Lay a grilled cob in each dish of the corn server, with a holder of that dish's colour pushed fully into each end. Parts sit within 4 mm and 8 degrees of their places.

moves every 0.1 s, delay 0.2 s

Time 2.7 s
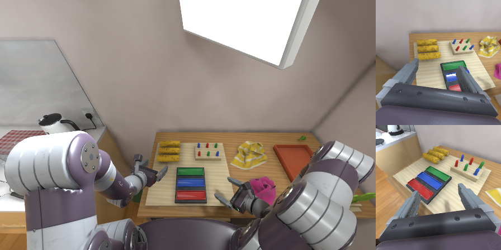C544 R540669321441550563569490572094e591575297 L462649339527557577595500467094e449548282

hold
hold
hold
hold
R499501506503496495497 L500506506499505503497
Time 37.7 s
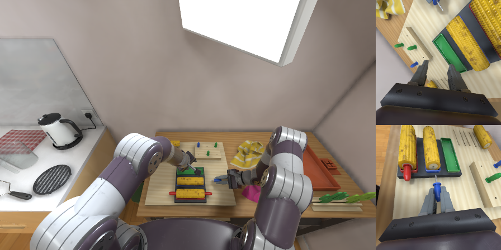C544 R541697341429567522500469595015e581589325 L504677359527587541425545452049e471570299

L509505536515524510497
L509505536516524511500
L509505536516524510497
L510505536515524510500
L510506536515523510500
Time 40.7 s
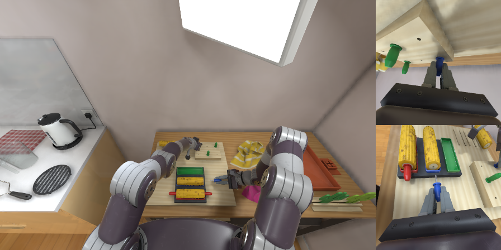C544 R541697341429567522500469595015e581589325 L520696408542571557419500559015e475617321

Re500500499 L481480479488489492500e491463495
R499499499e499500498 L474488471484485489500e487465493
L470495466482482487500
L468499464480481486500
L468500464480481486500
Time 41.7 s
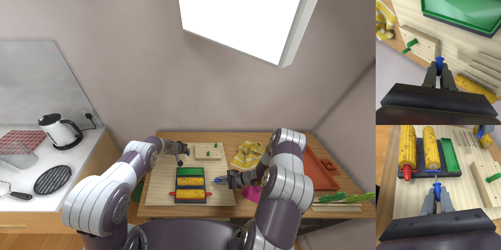C544 R541698341429567522500469595015e581590324 L497686383544579542412548502015e462590311

L470505465480481486500
L471505465480481486500
L471506465480481486500
L471507464480481486500
L472507465480481486500
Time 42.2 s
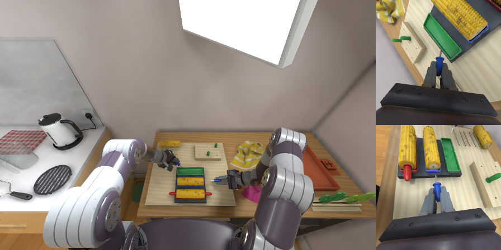C544 R541698341429567522500469595015e581590325 L482688365553579530435561455015e452584308

L473508466480481486500
R499500499 L477510469480481487500
R494502499 L488515476481482487500
R488505499 L500519484482483488500
R486506499 L508519492485486490500
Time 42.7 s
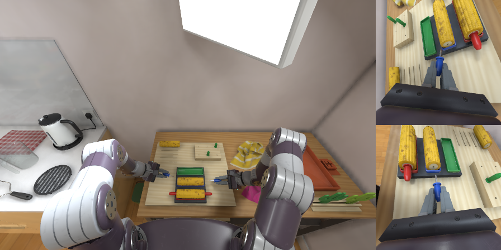C544 R541698341429567522500469595015e581590325 L468692347564573523473550418015e438586308

R488505498 L510516497490490493500
R493502498 L507509498495494496500
hold
hold
hold
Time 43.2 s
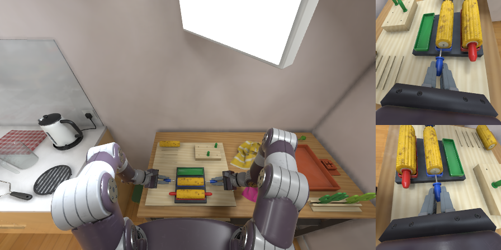C544 R536701340429567522500469595015e577593327 L470701343571567522499531405015e435595312

hold
hold
hold
hold
R498500500 L502500497
R496500500 L504501495
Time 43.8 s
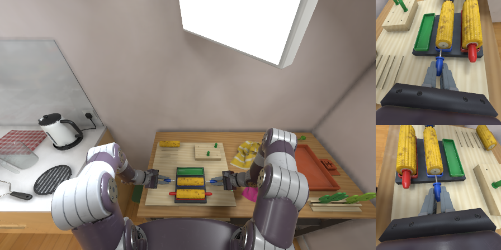C544 R535701340429567522500469595015e577593327 L470701343571567522500531405015e435595312

R495499500 L506500496
R494499500 L507499498
R493499499 L508499499
R491499499 L509499499
R490499499 L509499499
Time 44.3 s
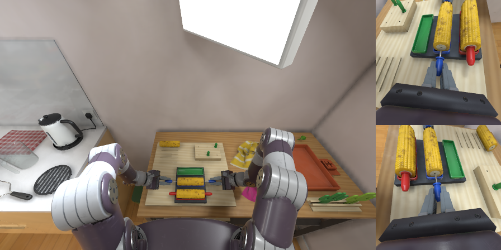C544 R533701341429567522500469595015e575593328 L473701342571567522500531405015e437595312

R490499499 L509499499
R490499499500499500500 L510499499
R490499500 L510500499
R490499500 L509499499
R489499499 L510500499
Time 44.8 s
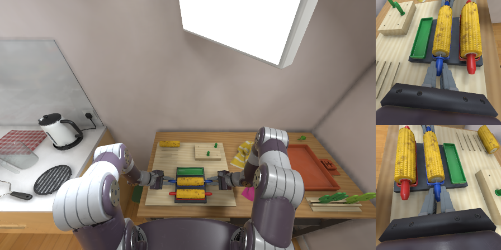C544 R529701341429567522500469595015e571593329 L477701342570567522500531405015e440595312

R491499500 L508500500
R493499500
L504499499
hold
R497500499 L503500498
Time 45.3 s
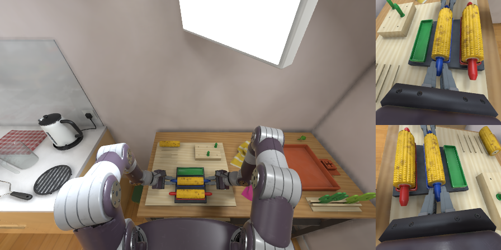C544 R526701341430568521499469595015e568592330 L480701343570567522500531405015e442595312

R499500499 L501500498
R500499499
R501499499 L499500499
hold
L499499499
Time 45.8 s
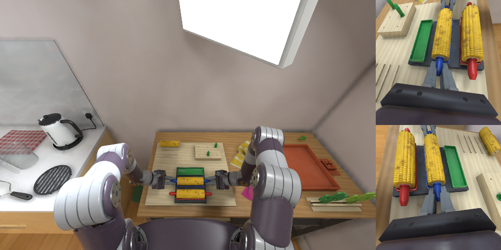C544 R526701341429568521499469595015e568593330 L480701343571567522500531405015e442595312

hold
hold
R501499500500500500518 L499499499500500500519
hold
hold
hold
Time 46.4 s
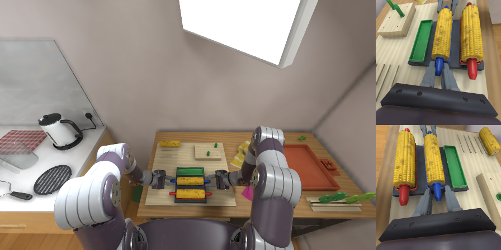C544 R526701341429567521499470595033e568593330 L479701343571567522500531405033e442595312

R503493497503498498500 L497495498500500501500
R510483496506495493500 L492487497500500502500
R515470497510491489500 L488479500500499504500
R516458502513487485500 L487474506499498505500
R513451508515484482500 L488474515499499506500
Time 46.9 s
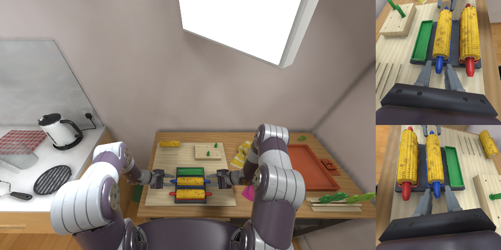C544 R529696340433571522492464593033e569588328 L477698342569569522500531405034e441593311

R510446515516483481500 L489477524499499506500
R507448520516483481500 L490483533499498507503
R507451525516483481500 L491489540500498507500
R509460531516483481500 L493495543500498507500
R511469537516483481500 L493500544500498507500
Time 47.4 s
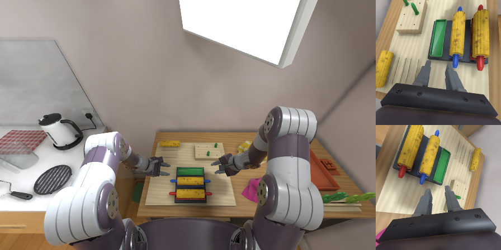C544 R536670348451583528453448572033e561559313 L471686355560577523499529404037e442580311

R512479544517483481500 L493503545500498507506
R514491550517483481500 L493505545500498507500
R514502553517483481500 L493505545500498507503
R514513551517484481500 L492506544500497507500
R513522546518484481500 L492506543500497506500
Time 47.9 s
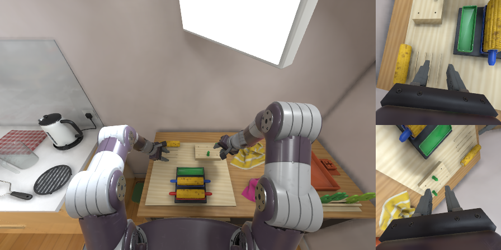C544 R542659372470586541418455535033e555551307 L467688379549584523498527404046e444584322

R512529542518484481500 L493505542500498506500
R510536536518485481500 L493505540501498506505
R509541532517485481500 L494505538501498506500
R508539524515487483500 L494504533500498505500
R506532517513489487500 L495503527500499504500
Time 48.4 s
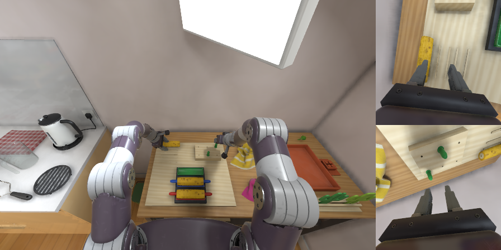C544 R548675395483578560402481496033e554571317 L463691401539589524499526403051e446594332

R504520510509493491500 L497502517501499503500
R502509503 L499500507
L500499500
hold
hold
